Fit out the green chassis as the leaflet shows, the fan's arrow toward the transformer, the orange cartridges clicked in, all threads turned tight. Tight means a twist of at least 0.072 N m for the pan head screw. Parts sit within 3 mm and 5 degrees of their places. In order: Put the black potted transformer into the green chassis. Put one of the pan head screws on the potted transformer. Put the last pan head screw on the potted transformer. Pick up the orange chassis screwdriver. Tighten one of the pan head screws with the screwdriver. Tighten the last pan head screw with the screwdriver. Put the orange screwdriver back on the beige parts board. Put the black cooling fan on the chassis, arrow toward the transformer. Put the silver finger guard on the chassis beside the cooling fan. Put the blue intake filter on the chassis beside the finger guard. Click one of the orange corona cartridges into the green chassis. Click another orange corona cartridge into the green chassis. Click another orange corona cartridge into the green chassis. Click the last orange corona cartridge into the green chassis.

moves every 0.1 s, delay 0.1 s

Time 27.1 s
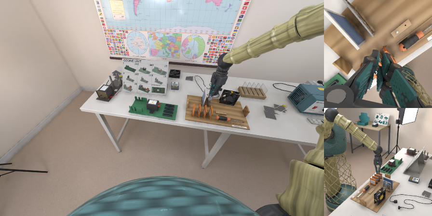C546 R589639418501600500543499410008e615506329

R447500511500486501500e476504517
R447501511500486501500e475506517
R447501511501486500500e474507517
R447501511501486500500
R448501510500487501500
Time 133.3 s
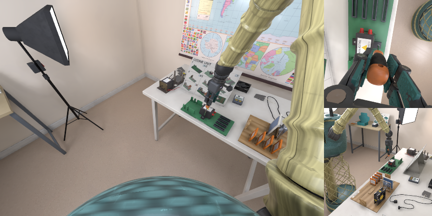C546 R583636396498600503437501423031e573482322

R500500500500448500500e544505495
R500500500500449500500
R500499501500449500500
R499499501500449500500e542511496
R499500500500449500500
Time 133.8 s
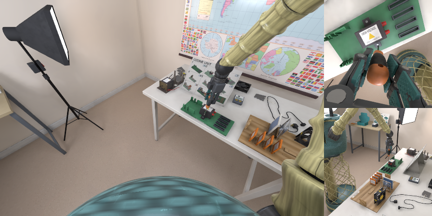C546 R583636396497600500530501405031e595486319

R499500499499448500500
R499499500499448500500e537516497
R499499501500449500500
R499500500500448500500e535518497
R499500500500448500500
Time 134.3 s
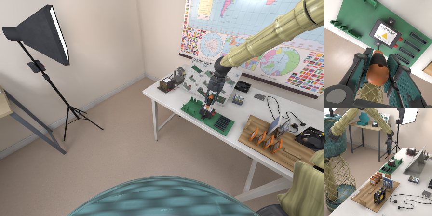C546 R583636397499600497596500472031e615494318

R499500500500448500500
R498499500500449500500e529520497
R498499500500449500500
R499500500500448500500
R499500500500448500500e523519497
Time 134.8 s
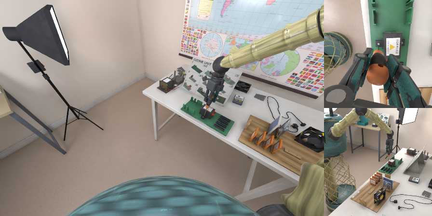C546 R583636397503600498576500565031e630504316

R498499500500449500500
R499500499500449500500
R499500499500448500500e521519496
R498500499500448500500
R499499500500448500500e519519496
